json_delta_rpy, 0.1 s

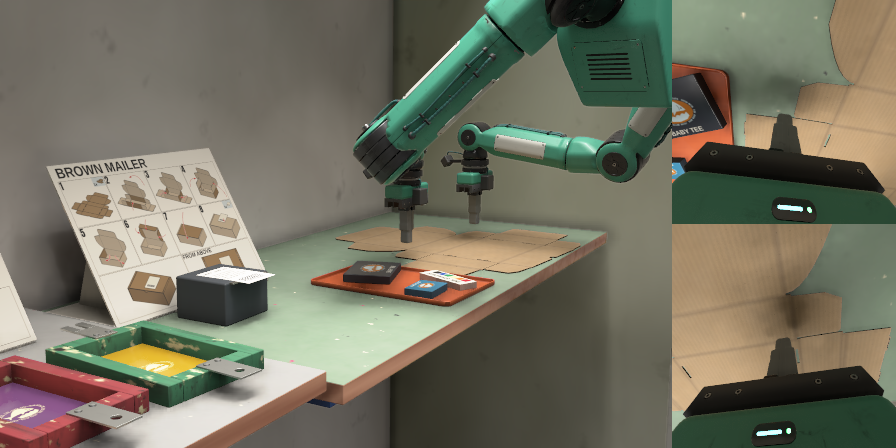R 673 -204 53, -2 0 -100, 27 -96 0, 0. L 586 106 55, -1 0 -100, 27 -96 0, 0. Base. Camera -834 1398 418, 78 -60 -17, -61 -79 0

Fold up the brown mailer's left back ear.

{"right": {"position": {"x": 1.5, "y": 2.8, "z": -10.3}}, "left": {"position": {"x": 3.2, "y": 2.7, "z": -11.6}}}
